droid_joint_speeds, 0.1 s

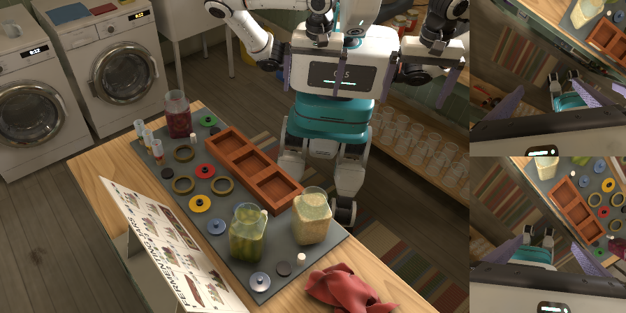R joints 151 27 -101 101 -34 99 -108, 288 -88 1190, 1 0 -100, 0 -100 0, 128. L joints 157 35 -113 96 -36 105 -123, 325 174 1214, 1 0 -100, 0 -100 0, 128. Torso joints 314. Base. Camera 1184 -85 1824, -67 -18 -72, -22 97 -3

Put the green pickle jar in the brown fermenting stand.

[0.05, 0.02, 0.03, 0.06, 0.03, 0.00, 0.05, 0.00, 0.06, 0.02, 0.02, 0.06, 0.03, 0.00, 0.05, 0.00, 0.000, 0.218, 0.000, 0.00]
